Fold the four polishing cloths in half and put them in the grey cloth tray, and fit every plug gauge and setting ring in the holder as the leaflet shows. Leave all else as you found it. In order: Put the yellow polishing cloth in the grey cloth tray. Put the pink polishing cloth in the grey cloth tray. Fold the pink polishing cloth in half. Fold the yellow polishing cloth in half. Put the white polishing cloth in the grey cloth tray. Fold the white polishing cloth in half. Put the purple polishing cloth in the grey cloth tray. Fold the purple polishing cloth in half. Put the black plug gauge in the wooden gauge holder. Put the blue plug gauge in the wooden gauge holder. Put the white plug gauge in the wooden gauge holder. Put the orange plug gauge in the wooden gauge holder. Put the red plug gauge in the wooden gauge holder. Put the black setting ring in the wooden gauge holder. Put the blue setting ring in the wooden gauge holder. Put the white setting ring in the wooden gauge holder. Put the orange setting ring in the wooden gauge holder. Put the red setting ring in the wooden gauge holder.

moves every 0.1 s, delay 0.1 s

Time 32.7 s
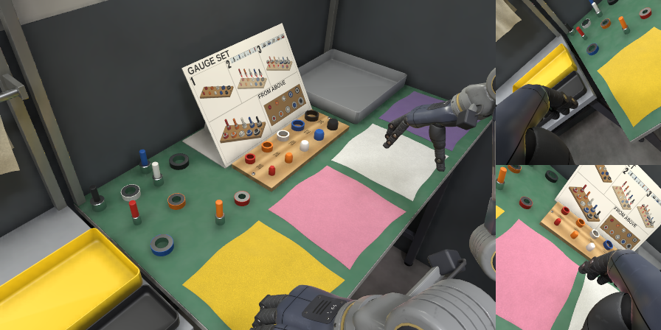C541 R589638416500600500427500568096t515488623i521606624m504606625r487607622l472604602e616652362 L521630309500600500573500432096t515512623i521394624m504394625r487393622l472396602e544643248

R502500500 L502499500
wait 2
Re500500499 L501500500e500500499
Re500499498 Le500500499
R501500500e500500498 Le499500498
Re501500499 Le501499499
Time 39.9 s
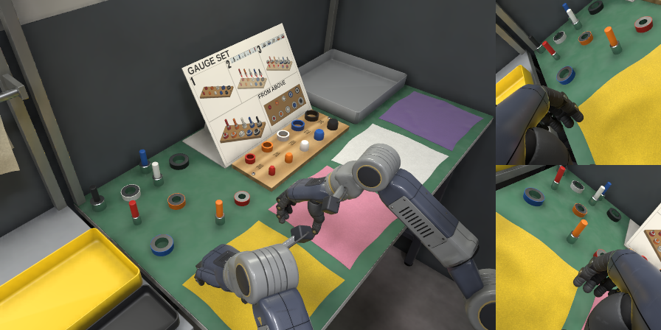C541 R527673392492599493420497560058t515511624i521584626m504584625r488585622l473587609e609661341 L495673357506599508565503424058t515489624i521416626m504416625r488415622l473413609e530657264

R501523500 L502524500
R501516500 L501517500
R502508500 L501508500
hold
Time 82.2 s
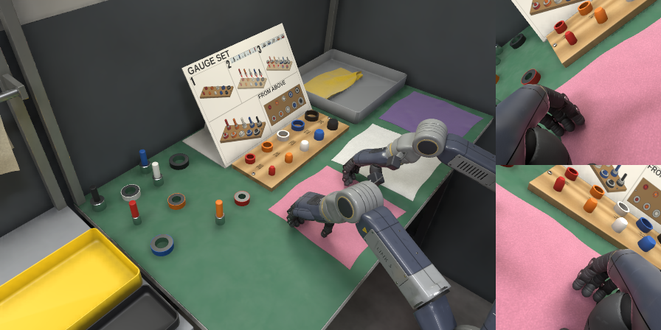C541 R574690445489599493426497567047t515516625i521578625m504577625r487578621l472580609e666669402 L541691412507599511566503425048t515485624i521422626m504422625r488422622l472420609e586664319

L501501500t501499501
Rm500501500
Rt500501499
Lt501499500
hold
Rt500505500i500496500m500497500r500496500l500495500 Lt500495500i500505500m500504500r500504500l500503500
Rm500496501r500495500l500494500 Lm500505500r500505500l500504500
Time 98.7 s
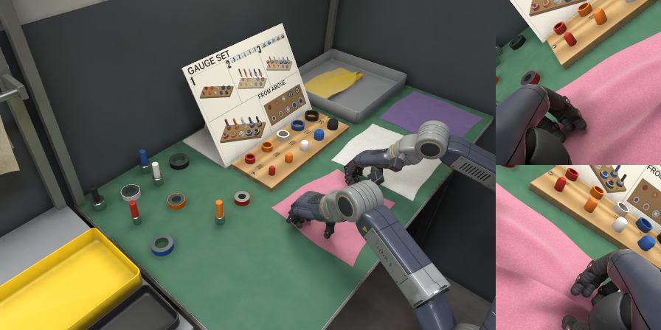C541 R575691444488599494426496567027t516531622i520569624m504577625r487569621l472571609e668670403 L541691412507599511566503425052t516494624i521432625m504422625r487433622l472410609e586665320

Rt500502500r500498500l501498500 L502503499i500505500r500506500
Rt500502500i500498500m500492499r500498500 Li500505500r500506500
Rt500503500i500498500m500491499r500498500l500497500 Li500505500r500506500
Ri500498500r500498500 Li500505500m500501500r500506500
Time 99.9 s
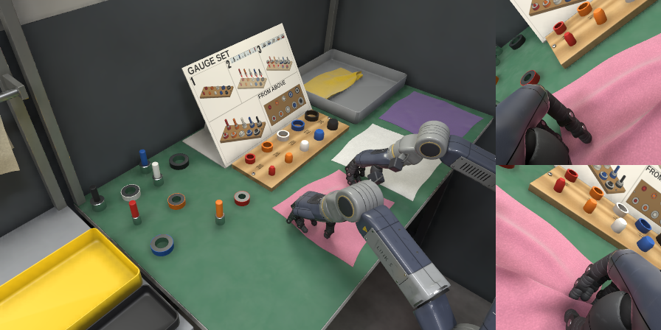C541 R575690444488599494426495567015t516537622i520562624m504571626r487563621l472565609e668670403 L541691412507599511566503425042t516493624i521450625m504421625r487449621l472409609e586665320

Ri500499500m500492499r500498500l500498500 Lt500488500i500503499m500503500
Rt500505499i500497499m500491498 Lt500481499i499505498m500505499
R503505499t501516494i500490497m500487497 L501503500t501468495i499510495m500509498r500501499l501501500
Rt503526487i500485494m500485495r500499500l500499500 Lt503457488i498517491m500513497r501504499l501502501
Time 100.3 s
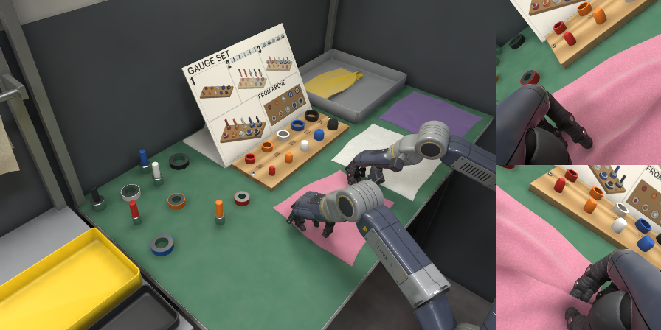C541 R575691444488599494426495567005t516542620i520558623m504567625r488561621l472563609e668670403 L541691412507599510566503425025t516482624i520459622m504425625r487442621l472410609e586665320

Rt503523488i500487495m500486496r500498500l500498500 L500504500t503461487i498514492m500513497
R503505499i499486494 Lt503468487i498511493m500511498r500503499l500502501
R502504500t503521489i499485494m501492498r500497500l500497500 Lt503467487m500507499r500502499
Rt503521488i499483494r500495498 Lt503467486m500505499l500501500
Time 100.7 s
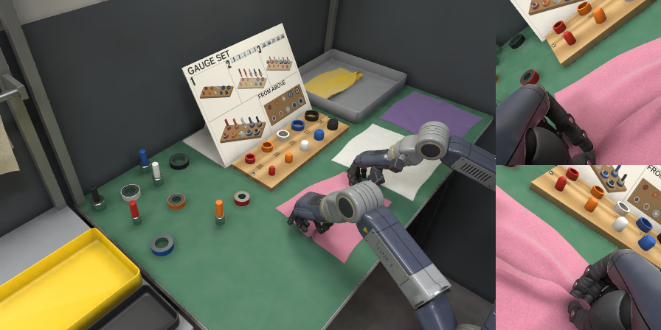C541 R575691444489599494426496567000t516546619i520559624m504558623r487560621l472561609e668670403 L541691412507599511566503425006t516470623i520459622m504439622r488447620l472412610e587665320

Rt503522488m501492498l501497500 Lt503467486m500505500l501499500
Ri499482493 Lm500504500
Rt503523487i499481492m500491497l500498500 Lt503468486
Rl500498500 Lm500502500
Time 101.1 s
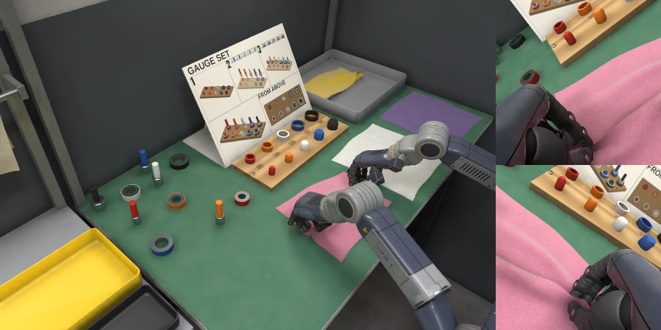C541 R575691444489599494426496567000t517546620i521559624m505558624r488556619l473558609e668670403 L541691412507599511566503425001t516466622i521456623m504444622r488447619l473413610e587665320

Rt503524487 Lt504470486m500502500
Rm500491497 Li497518490
Rl500499500 Lt504470485
Ri497480492 Lt504470485
Rt502524486m501492497l500499500 Lt505470486m500502500
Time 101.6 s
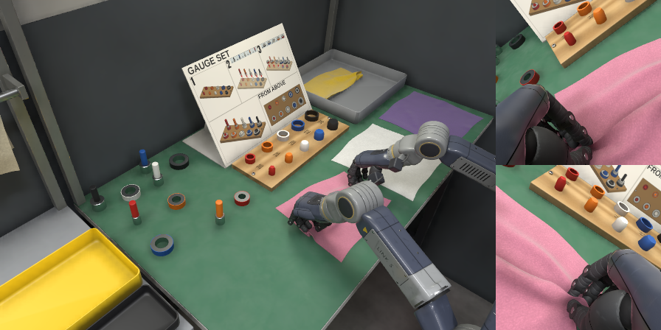C541 R575691444489599494426496567000t518547620i523559625m504556623r488555619l472556609e668670403 L541691412507599511566503425000t514463622i521455624m504446622r488447619l473413610e587665320

Ri497479492
Rm501492497l500499500 Lm500502499
Rm500491497
Rt501525486i495479491l500499500
hold
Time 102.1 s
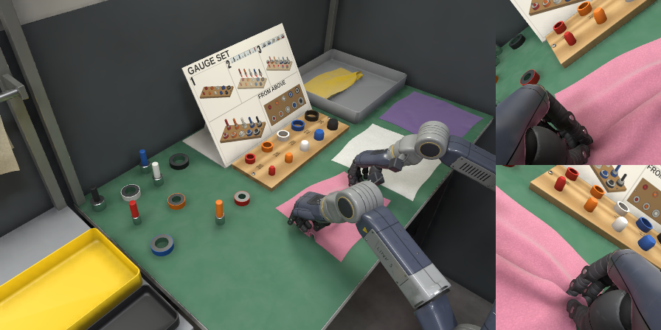C541 R575691444489599494426496567000t519548620i525558625m504555623r488555619l472554609e668670403 L541691412507599511566503425000t514462622i521454624m504447621r488447619l473413610e587665320

hold
Ri499477490m501492497l500499500 Lm500502500
hold
R503503501t503525485 L501501500
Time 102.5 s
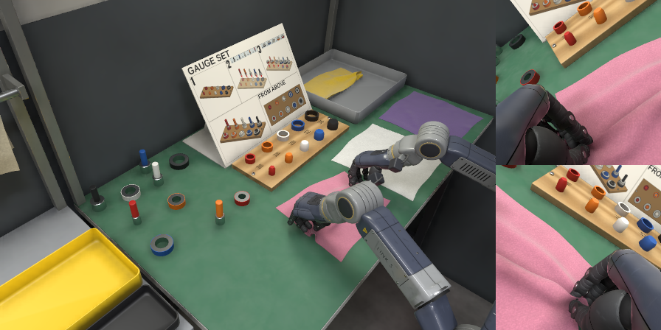C541 R575691444489599494426496567000t516548620i521559626m503554623r488555619l472554609e668670403 L541691412507599511566503425000t514462622i521454624m504447621r488447619l473413610e587665320

R503499500t502525485m501492497l500499500 L501497500
R502493500 L501492500
R501486500 L501486500
R502481500 L502481500t506473486
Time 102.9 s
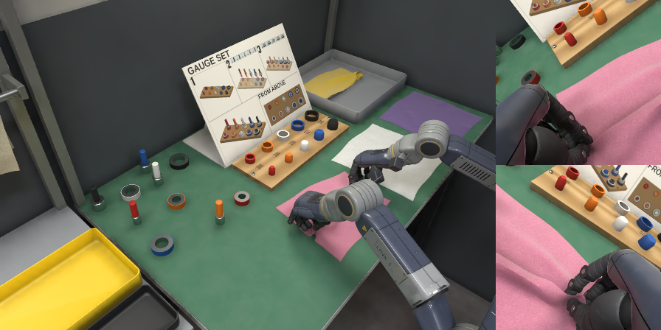C541 R575689444490599493426497567000t519549620i527558626m503551623r488555619l472553609e667670403 L541689412507599510566503425000t513461621i521454624m504447622r488447619l473413610e585664320

R502478500 L502478500
R501478500m501494497 L501477500
R501478500 L501477500
R501477500 L501477500
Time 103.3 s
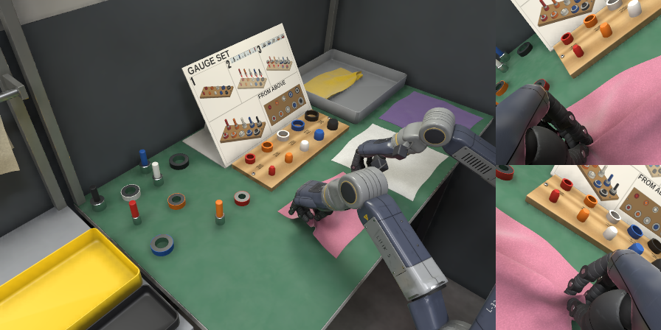C541 R576680444489599493426497567000t519549620i527558626m503551623r488555619l472552609e662668401 L541679412507599511566503425000t513460621i521454624m504447622r488447619l473413610e579661320

R501477500 L502477500e483490501
R501478500 L501478500
R501478500 L501478500
R501477500 L501477500
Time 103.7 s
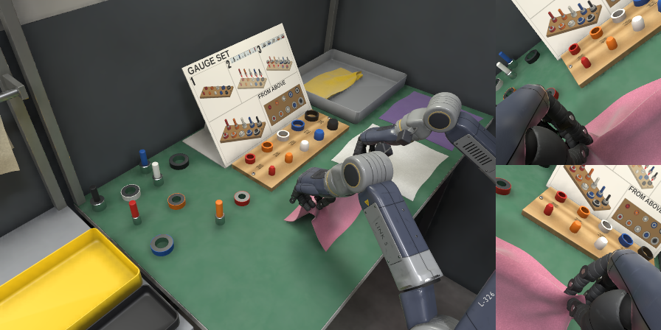C541 R575671444490599493426497567000t519549620i527558626m504551623r488555619l472552609e657666401 L541671412507599511566503425000t513460621i521454624m504447622r488447619l473413610e574658321

R502477500 L501477500
R502478500 L502477501
R501478500e484489495 L502478501
R501479500e484489495 L501479500
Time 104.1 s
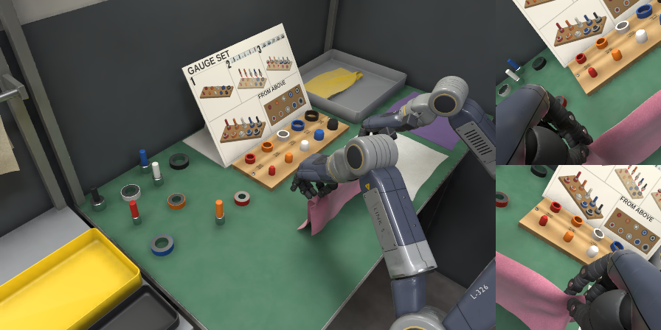C541 R576662444490599493426497567000t519549620i527558626m504551623r488555619l472552609e651662400 L541661412507599511566503425000t513460621i521454624m504447622r488447619l473413610e568654323

R501482500 L501481500
R501486500 L502485500
R502489500 L501490500
R502493500 L501494500
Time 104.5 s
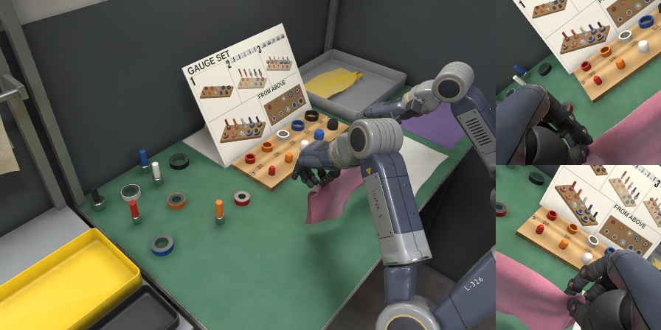C541 R575654444490599493426497567000t519549620i527558626m504551623r488555619l472552609e645658398 L541653412507599511566503425000t513460621i521454624m504447622r488447619l473413610e563650325

hold
L502499500
hold
hold
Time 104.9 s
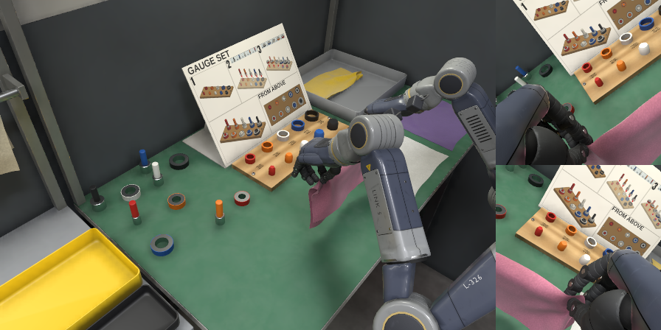C541 R575652444490599493426497567000t519549620i527558626m504551623r488555619l472552609e644658398 L541652412507599511566503425000t513460621i521454624m504447622r488447619l473413610e562649325

hold
Rl500499500
hold
hold
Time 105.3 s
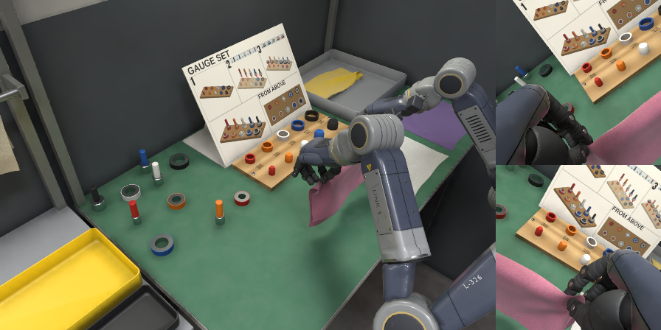C541 R575652444490599493426497567000t519549620i527558626m504551623r488555619l472552609e644658398 L541652412507599510566503425000t513460621i521454624m504447622r488447619l473413610e562649325

hold
hold
hold
hold
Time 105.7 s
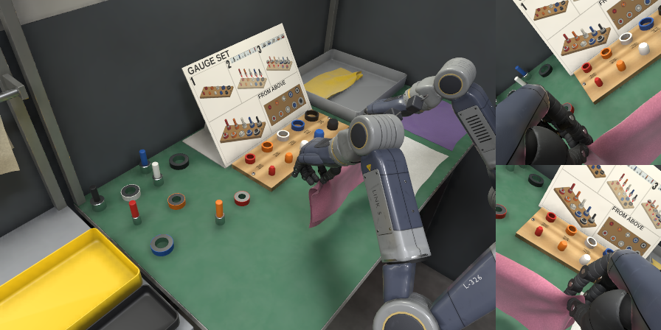C541 R575652444490599493426497567000t519549620i527558626m504551623r488555619l472551609e644658398 L541652412507599510566503425000t513460621i521454624m504447622r488447619l473413610e562649325

hold
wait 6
R505499504 L505499504
R509498509 L509498509e495496505
R514497516 L515497515
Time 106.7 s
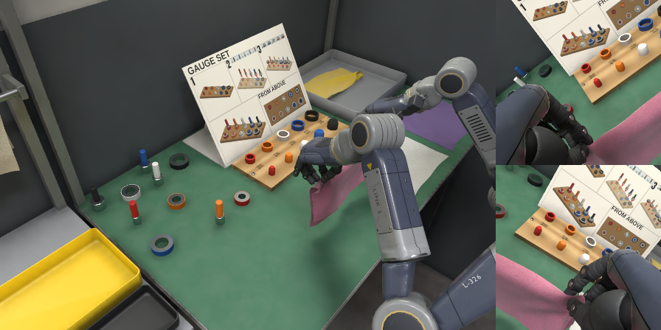C541 R576652445490599493426497567000t519549620i527558626m504551623r488555619l472551609e644658399 L542652413507599511566503425000t513460621i521454624m504447622r488447619l473413610e562649326

R518497521 L520496519
R522497525500500499500 L524496523500501500500
R525496527 L525496526
R525495528501499499500 L526496527500501499500
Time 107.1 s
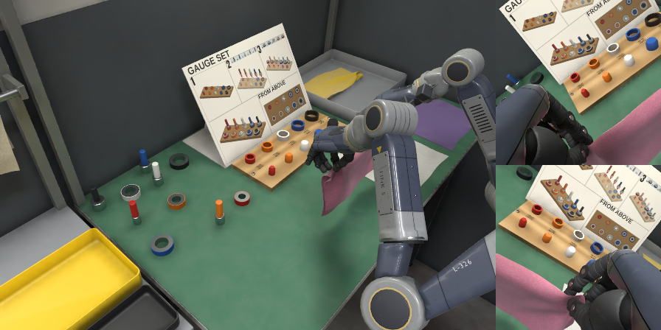C541 R586651456491599493426498567000t519549620i527558626m504551623r488555619l472551609e643658404 L552650424507599510566503425000t513460621i521454624m504447622r488447619l473413610e558646335

R525495528 L527495527e492489529
R525495528500500499500 L527495527e493488529
R525495529500500499500 L527496527500500500500
R525496529e491493516 L527496527500501499500
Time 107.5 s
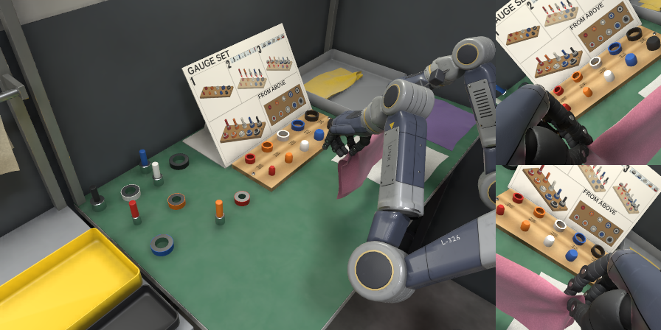C541 R596649469492599494426498567000t519549620i527558626m504551623r488555619l472551609e640657411 L563649436508599510565502424000t513460621i521454624m504447622r488447619l473413610e556642348

R526496528500500499500 L527495527
R525495527 L526495526
R525496528501500499500 L526496526500500500500
R524495528 L526496526500501500500
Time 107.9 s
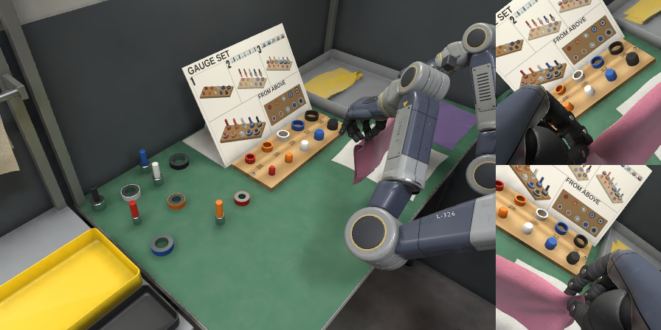C541 R606647480493600494426499567000t519549620i527558626m504551623r488555619l472551609e637654417 L573647446510599510564501424000t513460621i521454624m504447622r488447619l473413610e557639359

R524495527500500499500 L526495526e506487530
R522496525500500499500 L524496524500501499500
R520497521 L520497520
R515497516 L515497514
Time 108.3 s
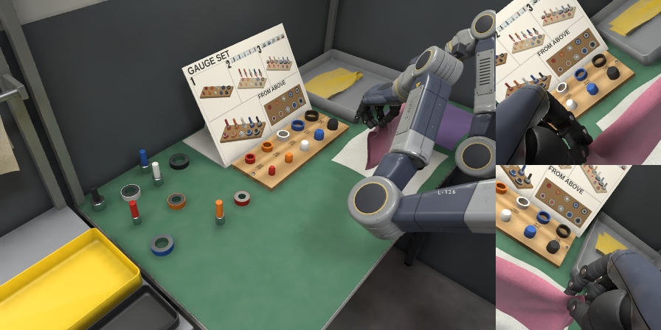C541 R616646493494600494425500567000t519549620i527558626m504551623r488555619l472551609e635651430 L584646458511599509563500423000t513460621i521454624m504447622r488447619l473413610e561633374

R510497510 L511497509
R505498504501500499500 L506498504
hold
hold
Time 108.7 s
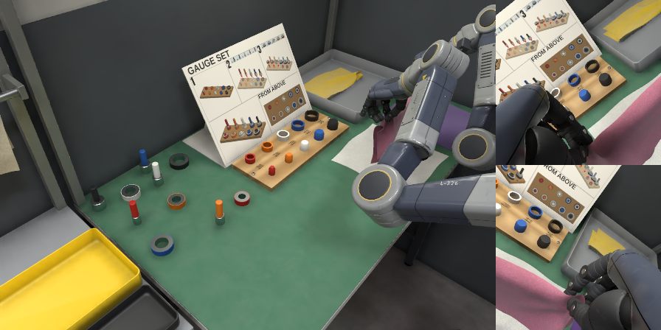C541 R619645496495600495425500566000t519549620i527558626m504551623r488555619l472551609e635650433 L587645461510599509563500423000t513460621i521454624m504447622r488447619l473413610e562632377

hold
hold
R500500498 L500500498
hold
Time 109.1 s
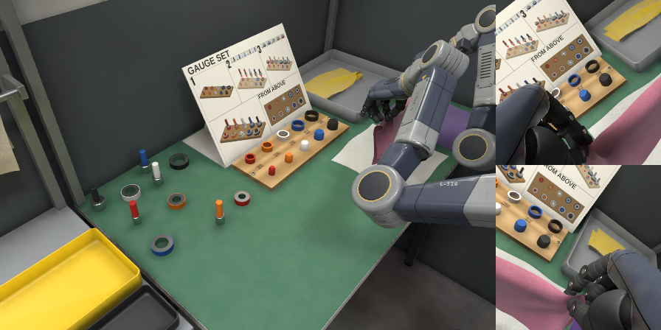C541 R619645496495600495425500567000t519549620i527558626m504551623r488555619l472551609e635650433 L587645461511599509563500423000t513460621i521454624m504447622r488447619l473413610e562632377

L500500498
hold
R500499499
hold
B502498500
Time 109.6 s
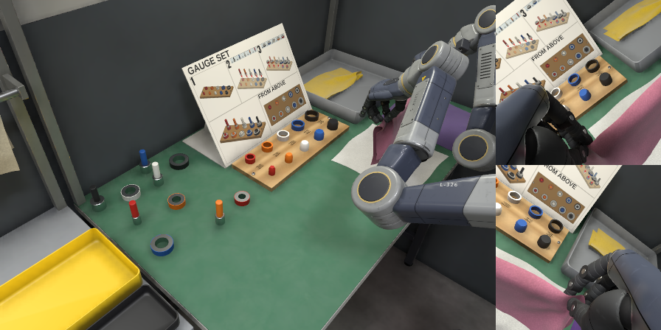C541 R619645496495600495425500567000t519549620i527558626m504551623r488555619l472551609e635650432 L587645461511599509563500423000t513460621i521454624m504447622r488447619l473413610e562633377

B506491500
B512481500
B518472500
B524463500
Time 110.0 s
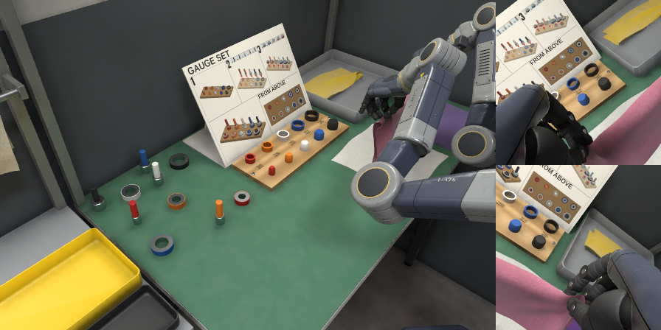C541 R620645503495600496425500567000t519549620i527558626m504551623r488555619l472551609e637650441 L588645468511599510563501423000t513460621i521454624m504447622r488447619l473413610e564633385

B529456500
B533451500
B535448501
B536446501
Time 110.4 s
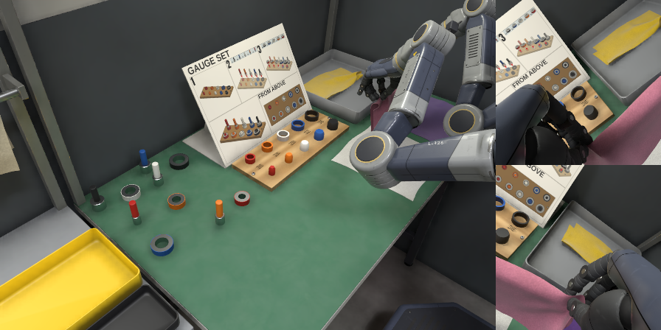C541 R624645529495600495425500567000t519549620i527558626m504551623r488555619l472551609e640650466 L592645494511599509563500423000t513460621i521454624m504447622r488447619l473413610e567633410

B535446500
B534448500
B532452500
B528457500
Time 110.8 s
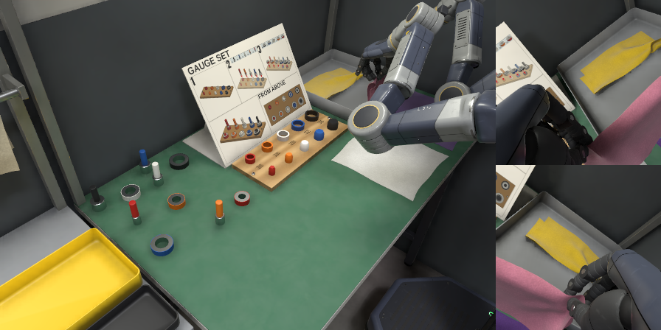C541 R628645556495600495425500566000t519549620i527558626m504551623r488555619l472551609e644650493 L596645522510599509563500423000t513460621i521454624m504447622r488447619l473413610e572633437

B523465500
B518473500
B512482500
B505492500
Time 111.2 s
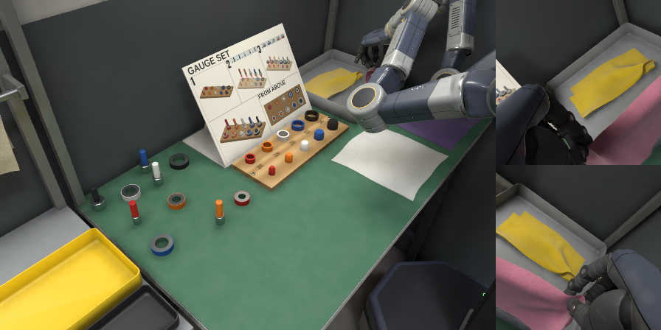C541 R630645571495600495425500566000t519549620i527558626m504551623r488555619l472551609e647650507 L599645537511599509563500423000t513460621i521454624m504447622r488447619l473413610e574633451

hold
R500498496
hold
hold
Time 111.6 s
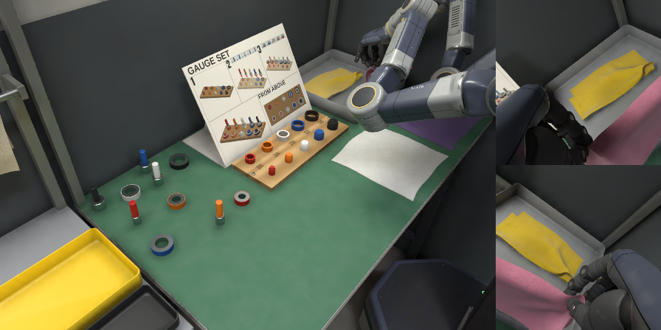C541 R630645570495600495425500566000t519549620i527558626m504551623r488555619l472551609e647650508 L599645535511599509563500423000t513460621i521454624m504447622r488447619l473413610e574633452

hold
hold
hold
hold
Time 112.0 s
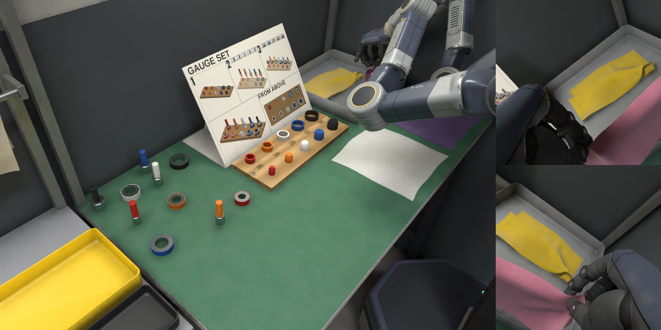C541 R630645571495600495425500566000t519549620i527558626m504551623r488555619l472551609e647650508 L599645537511599509563500423000t513460621i521454624m504447622r488447619l473413610e574633452

hold
hold
hold
hold
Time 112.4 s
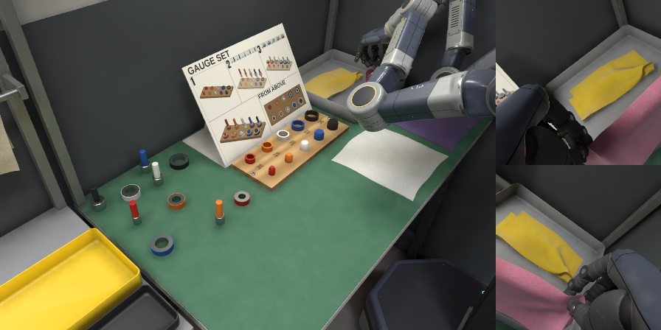C541 R630645571495600495425500566000t519549620i527558626m504551623r488555619l472551609e647650508 L599645536511599509563500423000t513460621i521454624m504447622r488447619l473413610e574633452

hold
hold
hold
hold
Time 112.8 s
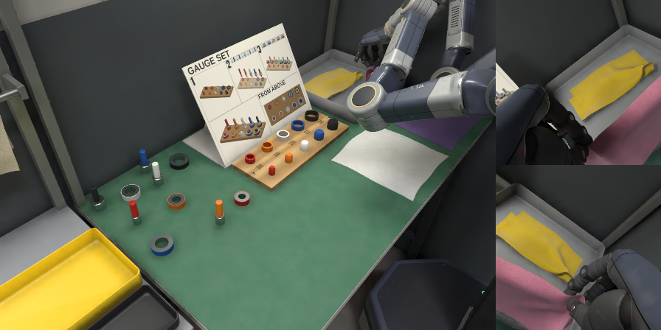C541 R630645571495600495425500566000t519549620i527558626m504551623r488555619l472551609e647650508 L599645536511599509563500423000t513460621i521454624m504447622r488447619l473413610e574633452

R500502500 L500502500
R499504501 L499504501
R499507502 L498507502
R498509503 L498509503
R498511503 L498511503
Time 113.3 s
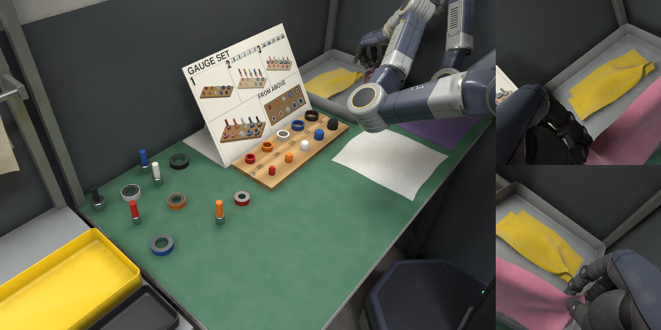C541 R630648572495600495425500566000t519549620i527558626m504551623r488555619l472551609e648651507 L598648537511599509563500423000t513460621i521454624m504447622r488447619l473413610e575634451

R498513503 L498513503
R498514502 L498514502
R499514501 L498514501
R499514501 L498514501
